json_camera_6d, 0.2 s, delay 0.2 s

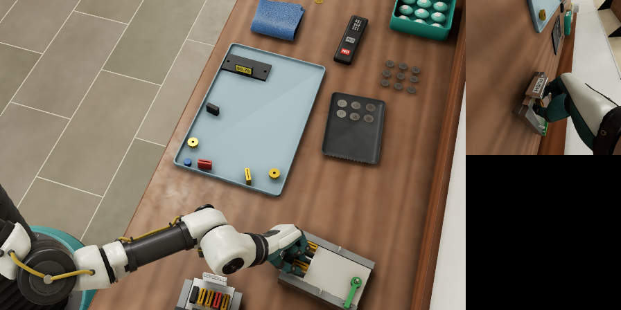R 141 226 1219, 61 65 46, 43 -76 49, 7, tips 17 30 124, 18 60 126, 6 45 62, -10 43 56, -22 41 51. Base. Camera 1192, 0 -54 -84
{"arm": {"position": [0.141, 0.226, 1.219], "rotation": [-0.660, 0.102, 0.745, 0.434, -0.757, 0.488], "gripper": 0.007, "thumb": [0.017, 0.030, 0.124], "index": [0.018, 0.060, 0.126], "middle": [0.006, 0.045, 0.062], "ring": [-0.010, 0.043, 0.056], "little": [-0.022, 0.041, 0.051]}, "base": [0.000, 0.000, 0.000]}

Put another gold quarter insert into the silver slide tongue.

{"arm": {"position": [0.133, 0.196, 1.206], "rotation": [-0.671, 0.019, 0.742, 0.498, -0.729, 0.470], "gripper": 0.016, "thumb": [0.017, 0.021, 0.124], "index": [0.018, 0.071, 0.126], "middle": [0.006, 0.045, 0.065], "ring": [-0.010, 0.042, 0.058], "little": [-0.022, 0.041, 0.053]}, "base": [0.000, 0.000, 0.000]}
